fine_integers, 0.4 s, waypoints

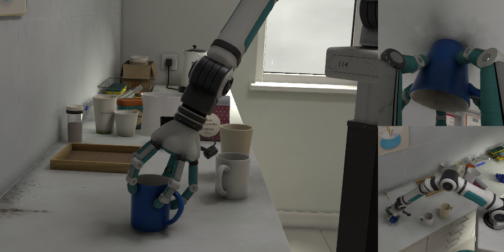R 772 -83 71, 38 -21 -90, 80 56 21, 74, tips 0 -42 146, 45 -15 146, 27 37 146, -28 39 146, -42 -14 146. Camera 1503 757 429, -69 -70 -20, -72 69 4
77207,-8349,7058,12951,23557,-17,7429,0,-4194,14615,4515,-1493,14632,2673,3657,14625,-2812,3916,14613,-4155,-1394,14606

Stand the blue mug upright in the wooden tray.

75950,-12594,10900,12930,23523,-19,5964,0,-1505,13540,617,-204,12952,286,421,12855,-519,622,13018,-509,-111,12857
